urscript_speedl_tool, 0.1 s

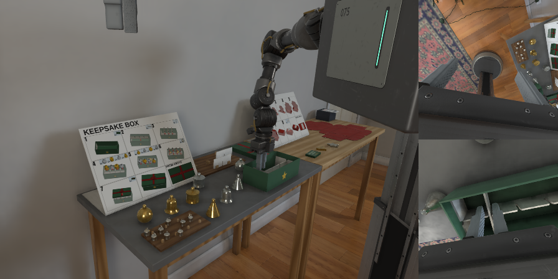R 229 478 1122, 0 100 0, 71 0 71, 17. L -127 -27 460, -1 100 0, -8 0 100, 110. Base. Camera 546, 1 31 95, 100 -3 0

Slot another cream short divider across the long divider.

speedl(in_tool([0.008, 0.003, -0.237, 0.00, 0.00, 0.00]), a=5) # right
rq_move(216) # right
speedl(in_tool([0.000, 0.000, 0.000, 0.00, 0.00, 0.00]), a=5) # left
rq_move(0) # left
set_base([0.000, 0.000, 0.00])
